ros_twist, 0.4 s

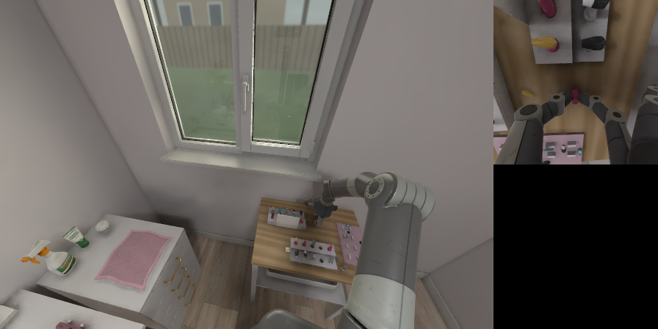R 695 -2 37, 6 1 -100, 99 10 6, 10, tips 0 -19 176, 30 122 159, 0 14 179, -30 125 157. Base. Camera 21 187 891, 74 28 -62, 35 -94 0

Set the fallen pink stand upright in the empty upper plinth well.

twist: {linear: {x: -0.005, y: 0.001, z: 0.050}, angular: {x: 0.00, y: 0.00, z: 0.00}}
gripper: {position: 0.000}
thumb: {thumb_x: 0.000, thumb_y: 0.023, thumb_z: -0.007}
index: {index_x: 0.000, index_y: -0.033, index_z: 0.025}
middle: {middle_x: 0.000, middle_y: -0.031, middle_z: -0.015}
ring: {ring_x: 0.000, ring_y: -0.027, ring_z: 0.020}
cmd_vel: {linear: {x: 0.000, y: 0.000}, angular: {z: 0.000}}
